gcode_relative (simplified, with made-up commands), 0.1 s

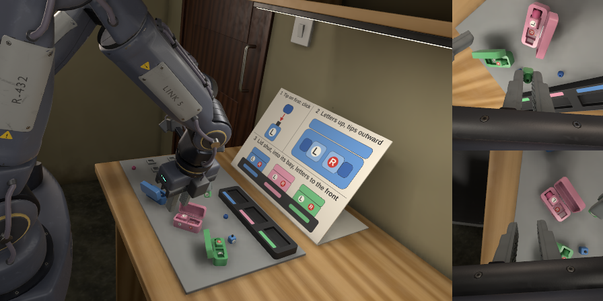R 375 -137 120, -2 36 -93, 98 21 6, 24. L 468 -90 116, -1 -39 -92, 57 75 -33, 11. Base. Camera 131 -673 531, 49 76 -43, 87 -48 13

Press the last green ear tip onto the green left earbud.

T1 G91 G1 X15.6 Y11.4 Z-0.5 A6.8 B2.4 C-2.9 S23.8
T2 G91 G1 X-11.0 Y9.1 Z1.4 A-5.2 B6.3 C8.5 S1.1
